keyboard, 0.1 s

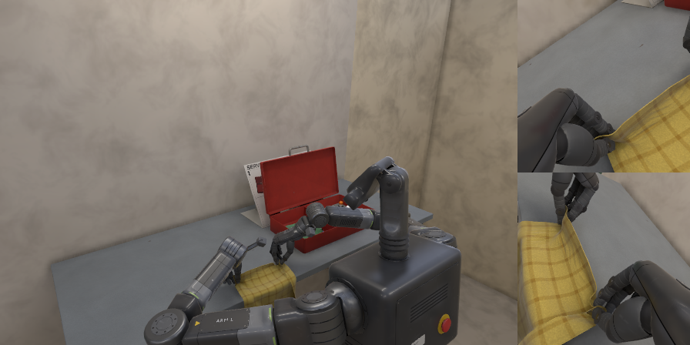R 73 746 1106, -12 99 -8, -98 -11 17, 0, tips 18 44 122, 22 58 125, 4 55 124, -13 52 122, -27 53 109. L -83 745 1002, 17 98 11, 44 3 -90, 0, tips 15 -42 125, 24 -50 126, 4 -48 126, -12 -47 121, -28 -49 109. Base. Camera 782, 0 34 94, 100 1 0

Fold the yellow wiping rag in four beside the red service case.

R> a4 f1 w7 L> a4 w6
